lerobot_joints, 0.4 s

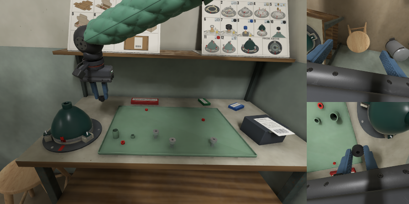R joints 80 26 -110 95 67 -64 77, 774 -17 165, 17 0 -99, -1 100 0, 27. L joints 19 70 -30 124 69 -93 42, 572 438 296, 0 0 -100, 0 100 0, 110. Torso joints 930. Base. Camera 256 -224 401, 90 -1 -44, 1 -100 3
{"right_j1.pos": 79.9, "right_j2.pos": 25.8, "right_j3.pos": -109.8, "right_j4.pos": 94.8, "right_j5.pos": 67.4, "right_j6.pos": -64.3, "right_j7.pos": 76.9, "right_grip.pos": 24, "left_j1.pos": 19.3, "left_j2.pos": 69.9, "left_j3.pos": -30.1, "left_j4.pos": 124.1, "left_j5.pos": 68.8, "left_j6.pos": -92.7, "left_j7.pos": 42.0, "left_grip.pos": 100, "t1.pos": 929.8, "forward.pos": 0.0, "left.pos": 0.0, "turn_left.pos": 0.0}

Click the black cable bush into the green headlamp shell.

{"right_j1.pos": 80.1, "right_j2.pos": 17.1, "right_j3.pos": -108.0, "right_j4.pos": 93.9, "right_j5.pos": 69.1, "right_j6.pos": -68.7, "right_j7.pos": 83.1, "right_grip.pos": 1, "left_j1.pos": 19.3, "left_j2.pos": 69.9, "left_j3.pos": -30.2, "left_j4.pos": 124.2, "left_j5.pos": 68.7, "left_j6.pos": -92.7, "left_j7.pos": 42.1, "left_grip.pos": 100, "t1.pos": 930.5, "forward.pos": 0.0, "left.pos": 0.0, "turn_left.pos": 0.0}
